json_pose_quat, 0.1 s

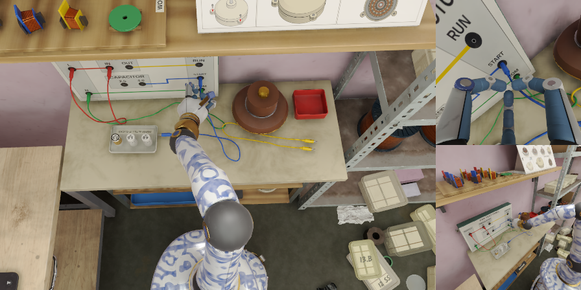R 626 -22 137, 85 -22 -48, -52 -27 -81, 11, tips 0 -12 130, 12 8 132, -13 8 133. Base. Camera 55 -16 1129, 36 -4 -93, -13 -99 -1
{"arm": {"position": [0.626, -0.022, 0.137], "rotation": [0.225, -0.651, 0.561, -0.459], "gripper": 0.011, "thumb": [0.000, -0.012, 0.130], "index": [0.012, 0.008, 0.132], "middle": [-0.013, 0.008, 0.133]}, "base": [0.000, 0.000, 0.000]}

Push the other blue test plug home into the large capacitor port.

{"arm": {"position": [0.603, 0.001, 0.142], "rotation": [0.213, -0.659, 0.603, -0.396], "gripper": 0.021, "thumb": [0.000, -0.018, 0.131], "index": [0.016, 0.009, 0.132], "middle": [-0.016, 0.010, 0.133]}}
